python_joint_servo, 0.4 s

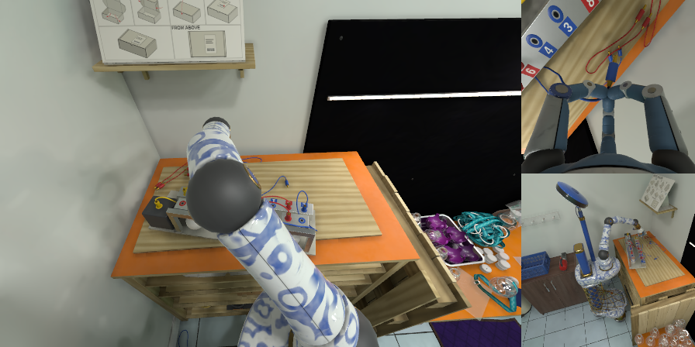R joints -61 38 -48 90 37 36 -8, 619 276 1061, 49 13 -86, 85 13 50, 0, tips 0 -9 132, 6 4 132, -6 4 132. Torso joints 572. Base. Head -3 46. Camera 20 148 1598, 70 -3 -72, -5 -100 0
arm.servo_j([-1.066, 0.665, -0.832, 1.562, 0.650, 0.630, -0.132])
arm.gripper.move(0.000)
arm.move_thumb(0.000, -0.009, 0.132)
arm.move_index(0.006, 0.004, 0.132)
arm.move_middle(-0.006, 0.004, 0.132)
torso.move(0.572)
base.move(0.000, 0.000, 0.000)
head.move(-0.049, 0.798)

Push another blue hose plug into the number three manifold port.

arm.servo_j([-1.053, 0.932, -0.989, 0.952, 0.435, 1.458, 0.386])
arm.move_thumb(0.000, -0.003, 0.128)
arm.move_index(-0.002, -0.001, 0.125)
arm.move_middle(0.002, -0.001, 0.126)
head.move(-0.050, 0.798)
